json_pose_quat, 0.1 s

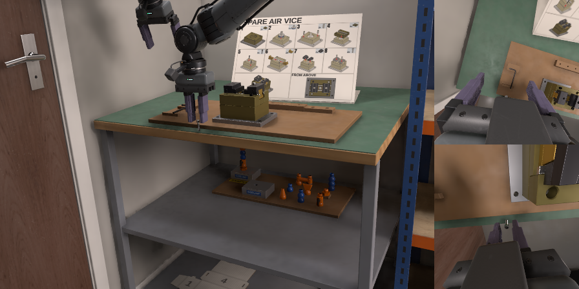R 136 89 39, 0 0 -100, 10 -100 0, 26. L 257 270 222, 37 4 -93, 11 -99 0, 94. Base. Camera -798 -549 341, 80 50 -32, 51 -86 -6
{"right": {"position": [0.136, 0.089, 0.039], "rotation": [0.001, 0.999, 0.048, 0.001], "gripper": 0.026}, "left": {"position": [0.257, 0.270, 0.222], "rotation": [0.010, -0.980, -0.054, -0.191], "gripper": 0.094}, "base": [0.000, 0.000, 0.000]}

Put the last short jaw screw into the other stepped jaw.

{"right": {"position": [0.137, 0.088, 0.039], "gripper": 0.000}}
